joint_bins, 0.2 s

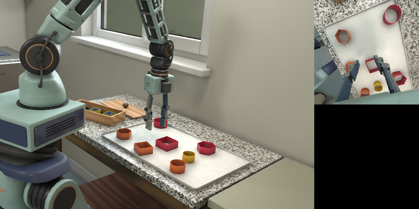R joints 50 33 25 120 -25 32 -73, 392 -199 91, 0 1 -100, 91 -41 0, 55. Torso joints 371. Base. Camera -702 -750 557, 85 43 -31, 47 -88 6

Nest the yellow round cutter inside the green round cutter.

152 133 130 120 128 132 116 102 128 128 128 128
